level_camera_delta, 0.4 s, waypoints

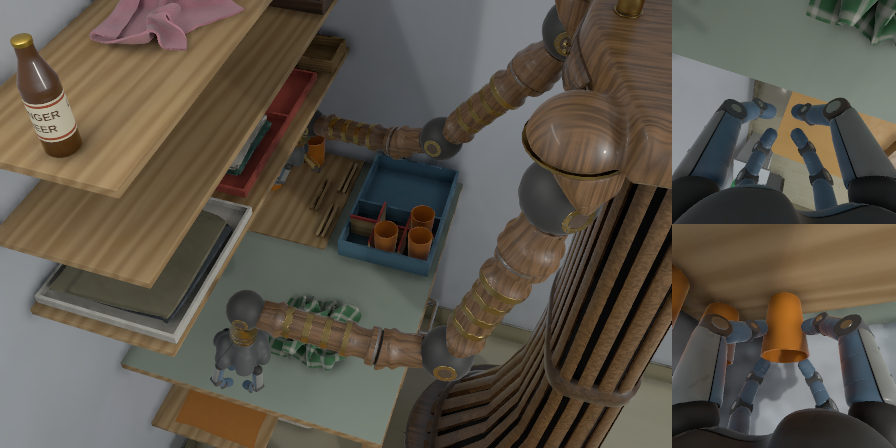R -226 1495 1636, -48 83 29, -87 -40 -30, 72, tips 0 -45 179, 47 0 179, 0 47 179, -45 0 179. L -249 1442 851, -17 98 5, 75 9 66, 37, tips 0 28 179, 28 0 179, 0 -28 179, -29 0 179. Base. Camera 1594, -1 74 68, 100 2 0

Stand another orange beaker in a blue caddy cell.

R500510500496501493480t500511496i483500494m500483493r518500493 L501500500500500500501t500500500i500500500m500500500r500500500 B500500500
